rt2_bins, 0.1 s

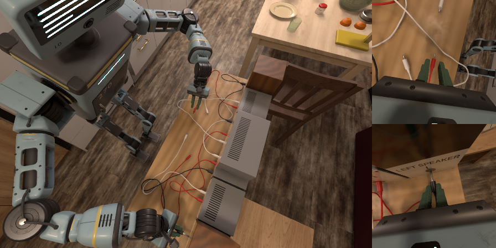R 635 -410 44, 49 1 -87, 2 -100 1, 13. L 455 167 36, 5 -50 -86, -100 -7 -1, 22. Base. Camera 641 -306 844, -21 39 -90, 90 43 -2

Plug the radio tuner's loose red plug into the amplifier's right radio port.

0 131 128 128 129 128 128 254 128 128 128 128 128 128 204 128 128 128
